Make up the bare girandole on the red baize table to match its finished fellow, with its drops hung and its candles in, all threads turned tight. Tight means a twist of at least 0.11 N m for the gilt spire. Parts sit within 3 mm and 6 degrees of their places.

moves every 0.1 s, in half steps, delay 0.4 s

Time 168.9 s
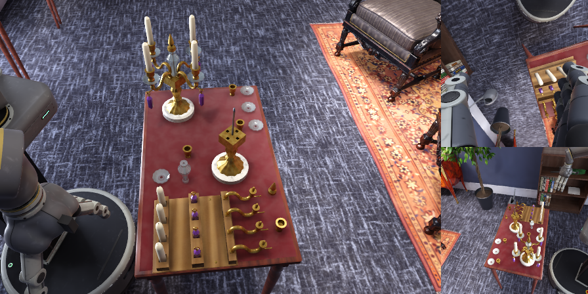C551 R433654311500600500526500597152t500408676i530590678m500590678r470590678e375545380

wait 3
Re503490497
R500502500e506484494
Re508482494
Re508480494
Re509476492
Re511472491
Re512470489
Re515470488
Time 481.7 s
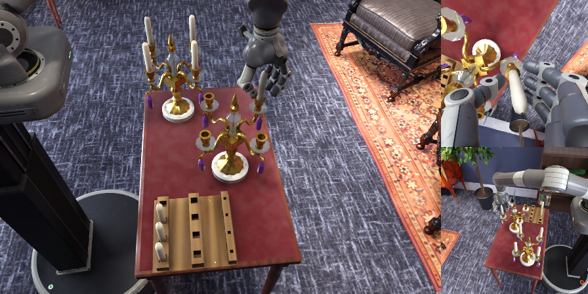C551 R535656431506600504584493554031t500472676i530525678m500527678r470525678e447549463

R499444497
R499434497
R501432498
R499434497i500499500m500499500r500499500e486478493
R495440496
R481452483
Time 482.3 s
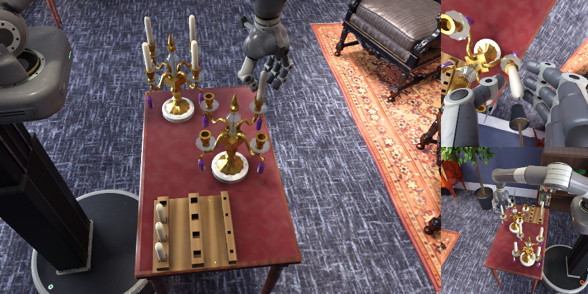C551 R535648431506600504584493554031t500472676i530526678m500526678r470526678e444545462

R457470458499500502500
R436490434
R420508420
R413524415
R413538415
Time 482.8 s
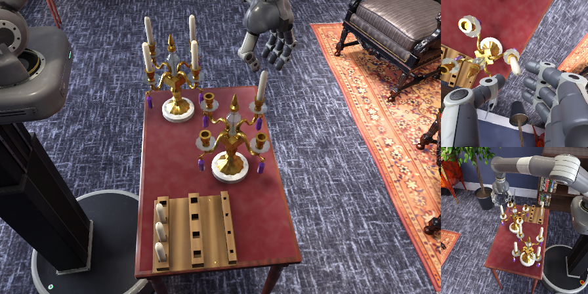C551 R534632430506600504584492554031t500472676i530526678m500526678r470525678e439537459

R416550418
R417558421
R421564422
R424570425
R425574428
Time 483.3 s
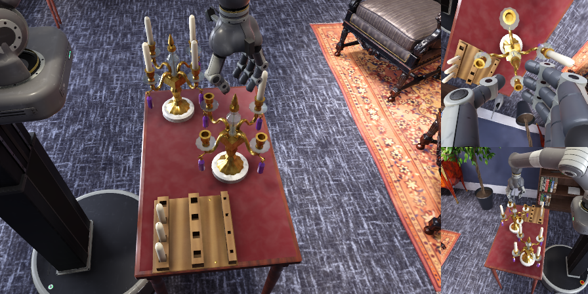C551 R512634407506600504584492554030t500472676i530526678m500526678r470525678e432529456

R425576430
R425576428497500501500
R427576429e561534457
R429580429e568542449
R432584432t500501500e571550435
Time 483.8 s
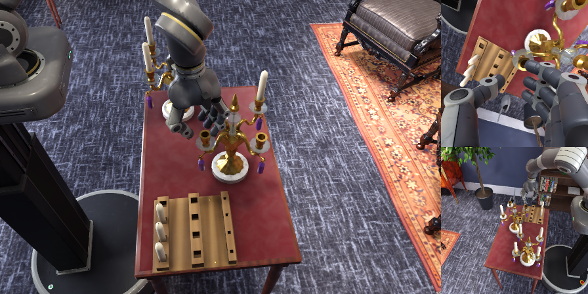C551 R492651388506600504584493554030t500472676i530526678m500525678r470525678e439530450

R443594445e571562433
R460604461e569576441
R478608478e563584452
R492606491e552584465
R498588499e537572479
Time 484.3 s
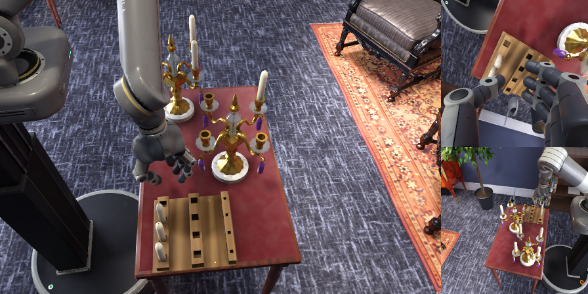C551 R471676366505600504584494554030t500472676i530526678m500525678r470525678e457540435

R501564503
R501544503
R502530501
R500518500
hold
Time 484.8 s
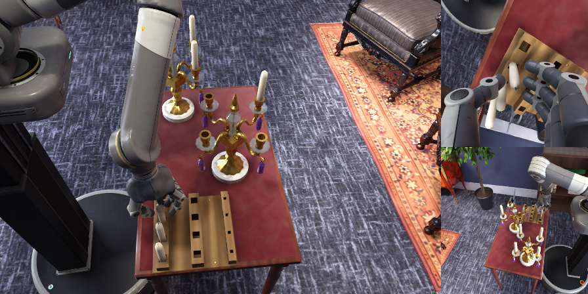C551 R465702360505600504584494554029t500473676i530526678m500525678r470525678e473562423

hold
hold
R502508501t500504500i500495500m500496500r500495500
R502516501
R501514498t500504500m500496500r500496500
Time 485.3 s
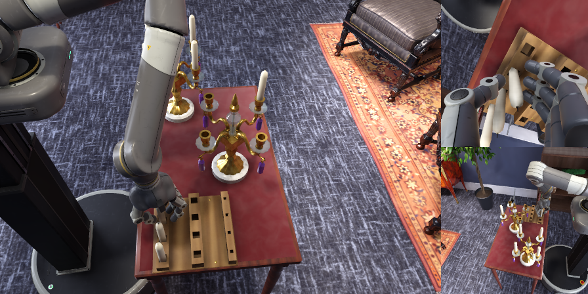C551 R465712360505600503584494554029t500473676i530526678m500525678r470525678e475568421

R501508498m500499500r500499500
Rt500504499i500497499m500498500r500498499
Rt500501500i500499500m500500501r500499500
Rt500503499i500498499m500499499r500498499
Rt500503500i500496500m500496500r500496500
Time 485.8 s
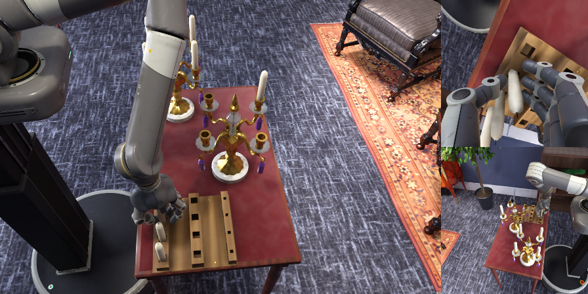C551 R465714360505600503584494554023t500476676i530521678m500522678r470521678e476570421

Ri500495500m500495500
Rt500503501r500497501
Rt500499500i500501500m500501500r500501500
Rt500502499i500500499m500500499r500501500
Rt500503498m500499499r500500499
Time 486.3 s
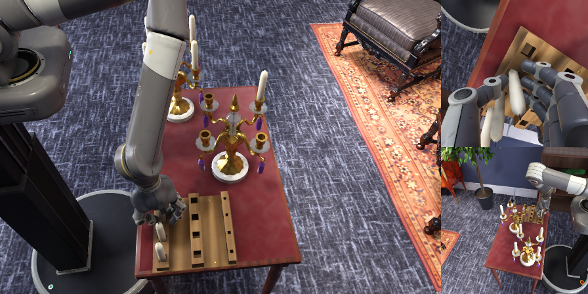C551 R465715360505600503584494554018t500479675i530519678m500520677r470519677e476571420

Rt500504499i500498500m500497499r500498500
Ri500499500
Rr500499500
Ri500499500m500496499
R500498500r500499500
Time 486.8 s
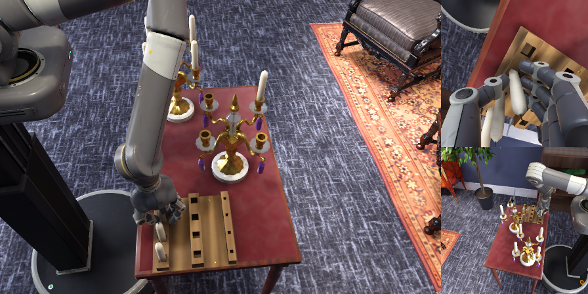C551 R465715360505600503584494554016t500480675i530516677m500519678r470517678e476571420

R500488500
R498474499
R497462501t500503499e489470515
R501452504e483462518
R504434518e472440533
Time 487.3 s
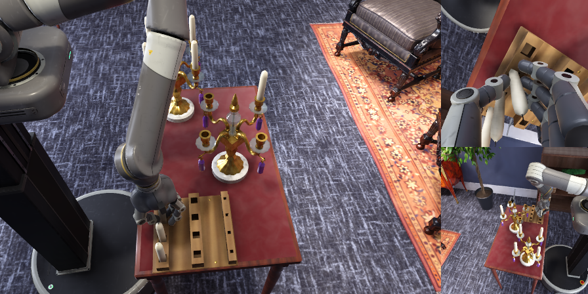C551 R465714360505600503584494554015t500481675i530514677m500519678r470515678e476571420

R506418538e456420548
R510406556500500500500m500495499e436406563
R515398568501500498500e419400572
R521398575501500498500i500499500e403404573
R524404578501500498500e394412569
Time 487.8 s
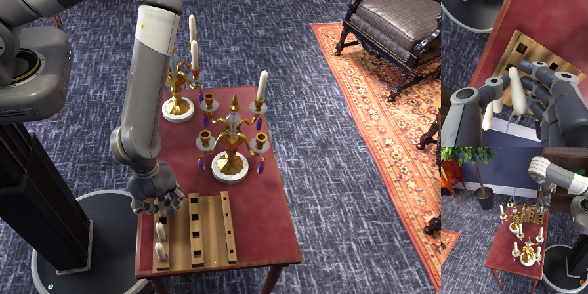C551 R466700363506600503584494554015t500481675i530514677m500519678r470515678e472560425

R528410579501500498500e392426562
R532418581501500498500e395440555
R537424582e398448539
R544428587501500498500e402458534
R551434591499500497500
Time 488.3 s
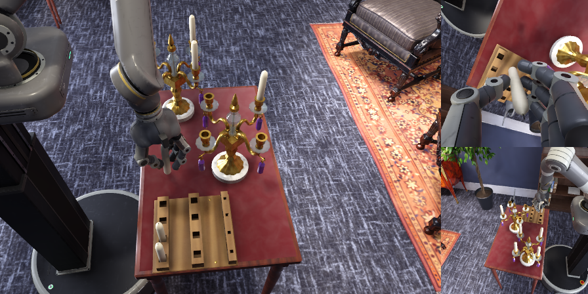C551 R470673383508600503584491554014t500481675i530513677m500519678r470515678e447534443

R557442600499500497500
R561456601
R560470597501498498500
R553484581
R541494565
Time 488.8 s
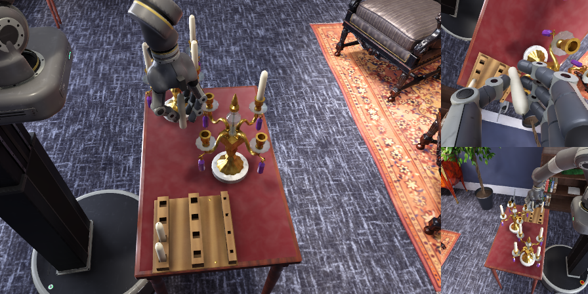C551 R482652407511599503584490554014t500481675i530513677m500519678r470515678e420521455

R528500548503500499500
R517504531
R509504516501500498500
R502502505501500498500
hold
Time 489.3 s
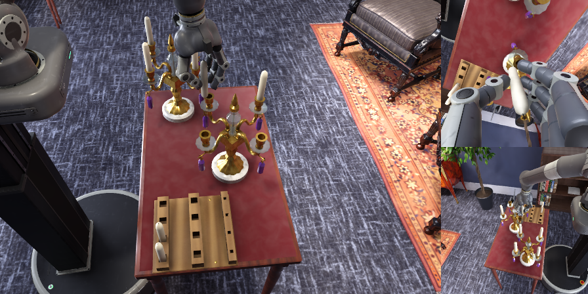C551 R495647429512599502583489554014t500481675i530513677m500519678r470515678e412525464

hold
R501506498503498499500
R501514498
R501516496
R501512498
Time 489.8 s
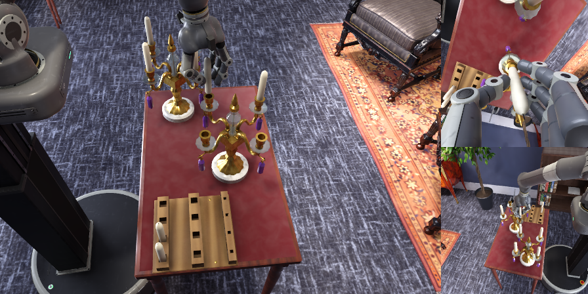C551 R496647433513599503583488554014t500481675i530513677m500519678r470515678e412526466

R500510500
R500512500
R501516498
R501518498
R500518500
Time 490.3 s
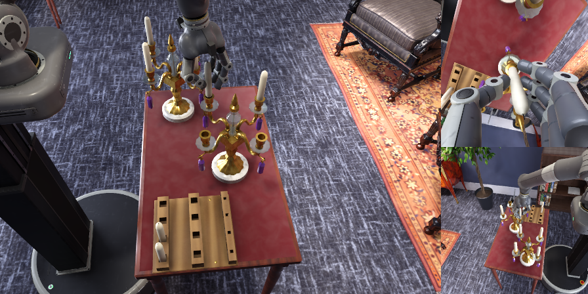C551 R497651432513599504583487555014t500481675i530513677m500519678r470515678e414526466

R500514500
R500508500
hold
hold
hold
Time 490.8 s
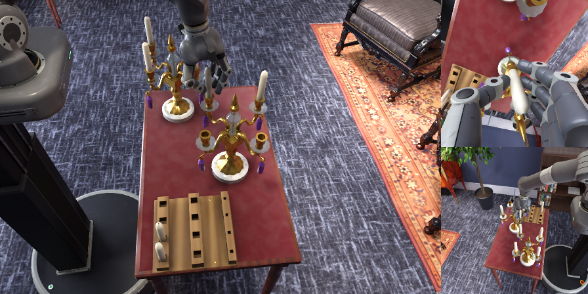C551 R497655432513599504583487555014t500481675i530513677m500519678r470515678e417528466

hold
Rt500502500m500497499
Rt500501500m500499500
Rt500499500i500502500m500501500r500502500
Rt500497500i500503500m500503500r500503500
Rt500496500i500505500m500504500r500505500
Rt500492500i500510500m500507500r500509500
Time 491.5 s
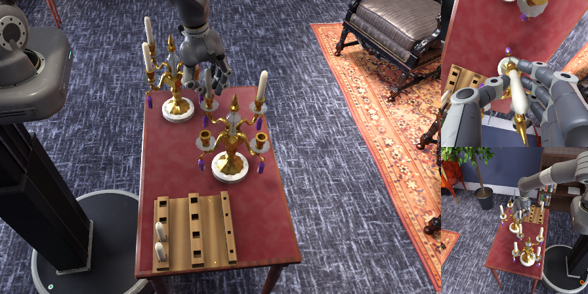C551 R497656432513599504583487555014t500481675i530513677m500519678r470515678e418529467

Ri500510500r500509500
Rm500503499
Rt500497500
Ri500502501
R500494500
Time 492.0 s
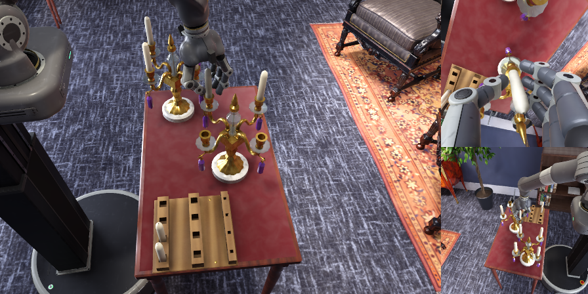C551 R497656432513599504583487555021t500478676i530517677m500522679r470518678e418529467

R500478500
R500460500
R498444499
R500434500
R500430500
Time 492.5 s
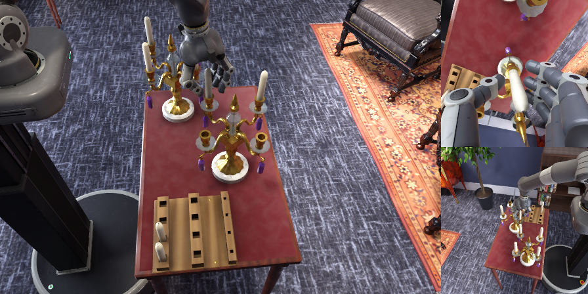C551 R497655432513599504583487555031t500472676i530526678m500526678r470526678e417529466

R499432497t500501500i500499500
R494440492t500504499i500497499m500498500r500499500
R486456474t500501500i500499500m500500501r500500501
R471480443499500502500
R459506416
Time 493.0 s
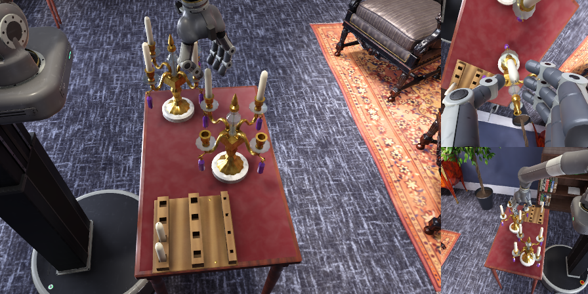C551 R497638432513599504583486555031t500472676i530526678m500526678r470526678e409522463

R453530397499500502500m500499500r500499500
R453548391499500504500
R458558393499500504500
R465564397499500504500e587528492
R468570400499500504500e611562521
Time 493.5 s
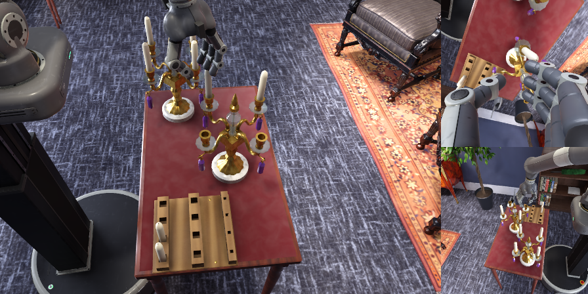C551 R489632418513599504583487555030t500473675i530525678m500526679r470526679e404516457

R472574404499500504500e622578514
R477572407e613564477
R477572406499500502500
R475572405
R474572409497500503500
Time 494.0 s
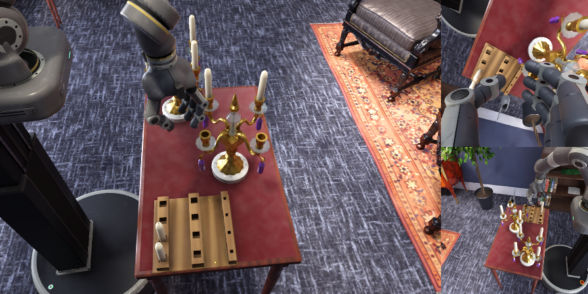C551 R479649388509599504583490555029t500473676i530525678m500525678r470526678e425522453

R472574410
R468580407497500501500e578570413
R469586418499500502500e571576416
R474594440e559578427
R485602470e546578446
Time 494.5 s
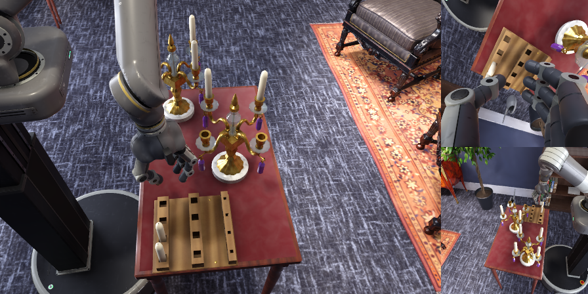C551 R473670363506600504583493555029t500473676i530525678m500525678r470526678e454537438

R494604492e537578466
R500588500
R501566503
R501544503
R501530503
